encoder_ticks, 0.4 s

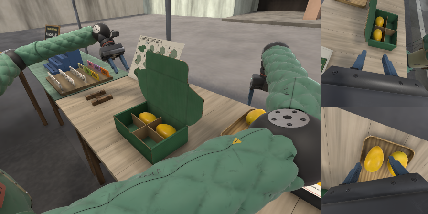R joints 102 26 -103 55 103 -90 -3, 1032 -249 94, -1 0 -100, 51 -86 0, 80. L joints 101 68 -84 112 131 -71 -48, 681 270 217, 0 -70 -71, -100 1 0, 46. Torso joints 461. Base. Camera 298 -484 513, 53 66 -53, 76 -65 -5
3205,2347,881,2673,3216,1027,2013,80,3192,2825,1087,3322,3541,1244,1505,46,461,0,0,2048

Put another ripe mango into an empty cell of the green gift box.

3205,2355,880,2689,3212,1033,2087,75,3192,2825,1087,3322,3541,1244,1505,46,461,0,0,2048
